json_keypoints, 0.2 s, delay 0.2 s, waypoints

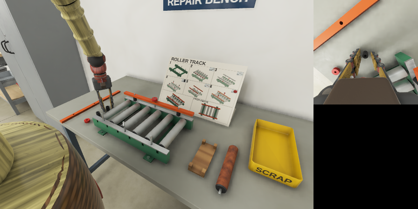R 462 495 29, 0 0 -100, 96 -28 0, 36. Camera 174 -271 498, 56 64 -52, 74 -67 -3
{"arm": {"points": [462.3, 495.3, 148.6, 435.7, 503.0, 28.5, 489.3, 487.3, 28.6]}}

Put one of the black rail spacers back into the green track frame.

{"arm": {"points": [462.9, 495.3, 148.6, 446.1, 499.9, 28.7, 478.5, 490.4, 28.6]}}
